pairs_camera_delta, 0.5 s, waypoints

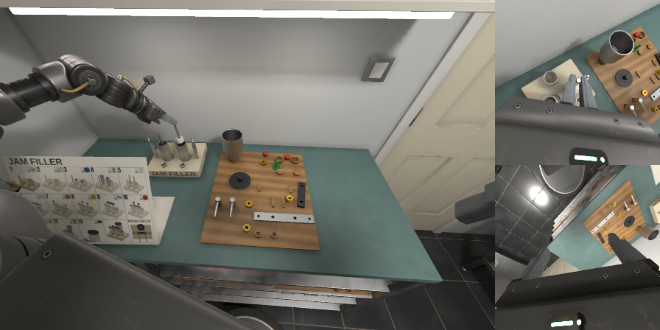R 249 69 151, -11 56 82, -83 -51 24, 110. L -285 -168 717, 46 21 86, 69 53 -50, 9. Base. Head 21 46. Camera 646, 0 -69 -72

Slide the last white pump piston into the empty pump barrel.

R: position x=+0 y=+0 z=+0 rotation rx=-0.2 ry=+0.1 rz=+0.2 | L: position x=+1 y=+17 z=+19 grip=-9 | base forward=+0 left=+0 turn_left=+0.0 | head pan=-0.1 tilt=+0.0
